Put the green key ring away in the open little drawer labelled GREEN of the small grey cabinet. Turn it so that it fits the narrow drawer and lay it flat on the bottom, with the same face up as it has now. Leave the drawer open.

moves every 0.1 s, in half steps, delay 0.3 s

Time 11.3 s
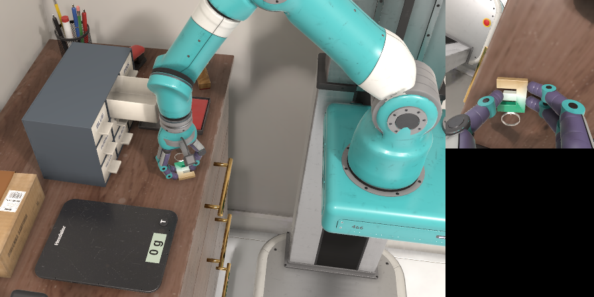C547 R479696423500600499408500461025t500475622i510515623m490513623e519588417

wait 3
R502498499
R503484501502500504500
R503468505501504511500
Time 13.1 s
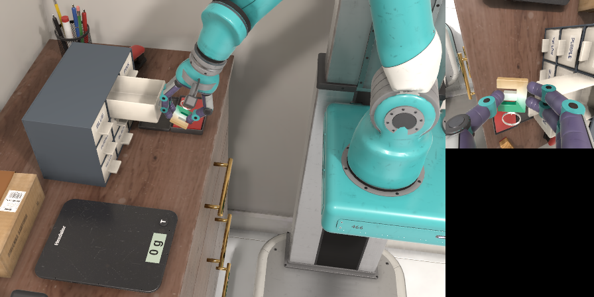C547 R480657427454589504414455524024t500475622i510515623m490513623e555566413

R473466518475542517500
R466476522471542514500
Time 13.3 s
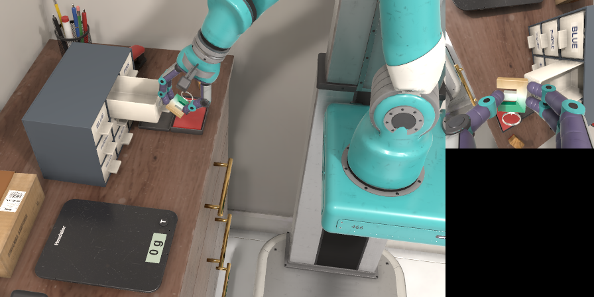C547 R478652429450586504422453541024t500475622i510515623m490513623e558565413

R458484523471542513500
R452492529471542510500
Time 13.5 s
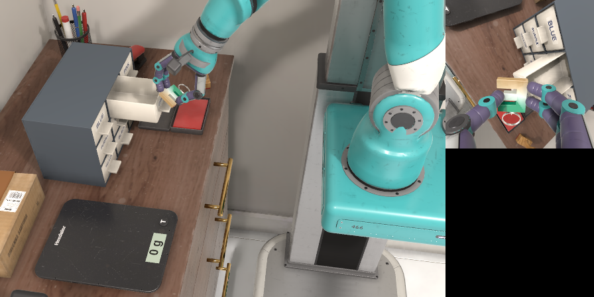C547 R475648431445584504433453557024t500475622i510515623m490513623e559565413

R447500532471542510500
R448502531471538510500
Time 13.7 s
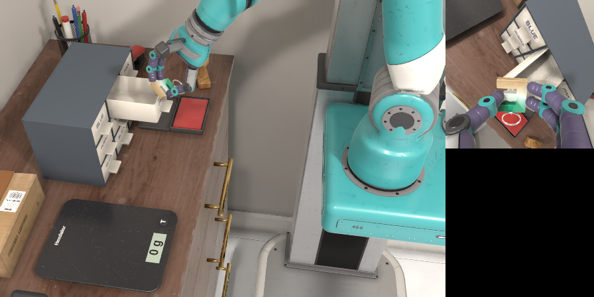C547 R470647434443582504444458572024t500475622i510515623m490513623e557566414

R454502528475534508500
R465502520480524505500
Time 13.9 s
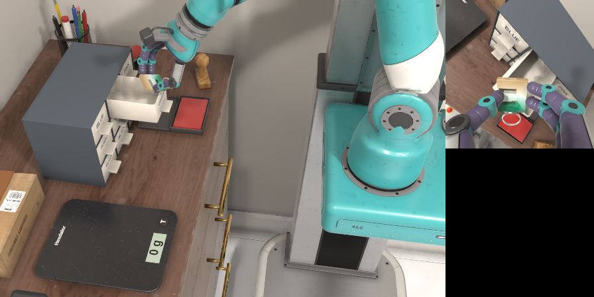C547 R466647436441581504454463581024t500475622i510515623m490513623e552567416

R479502511487516505500
R489500505
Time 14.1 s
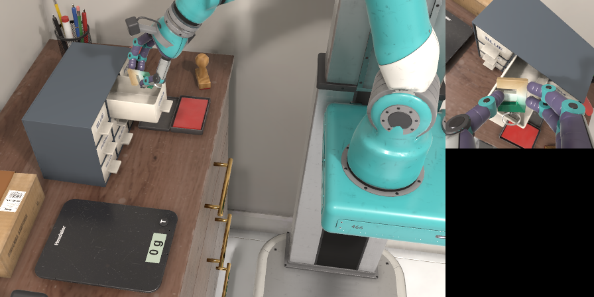C547 R460647440439579503468472591024t500475622i510515623m490513623e548569418

hold
hold
